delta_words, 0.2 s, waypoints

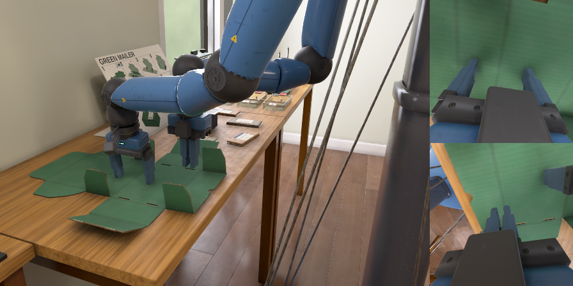R -61 375 843, -1 100 0, -93 -1 37, 10. L -207 422 862, 5 99 15, 93 1 -37, 83. Base. Camera 439, 0 36 93, 100 0 0

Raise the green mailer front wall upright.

R left 1 down 5 away 1 tipaway 0 close 10 L right 2 down 11 near 2 tipaway 1 tipleft 1 B500500500
